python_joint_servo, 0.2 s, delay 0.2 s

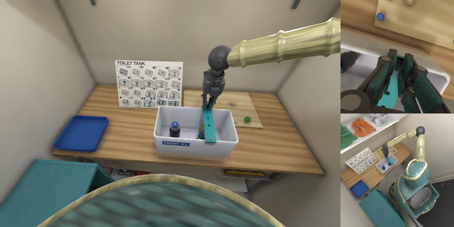R joints 124 28 55 115 112 64 63, 634 -30 221, 0 0 -100, 18 -98 0, 13. Torso joints 676. Base. Camera 126 20 702, 63 17 -75, 26 -97 0
arm.servo_j([2.169, 0.485, 0.965, 2.015, 1.956, 1.110, 1.098])
arm.gripper.move(0.013)
torso.move(0.676)
base.move(0.000, 0.000, 0.000)

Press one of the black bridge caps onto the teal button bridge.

arm.servo_j([2.169, 0.486, 0.963, 2.018, 1.953, 1.107, 1.100])
arm.gripper.move(0.028)
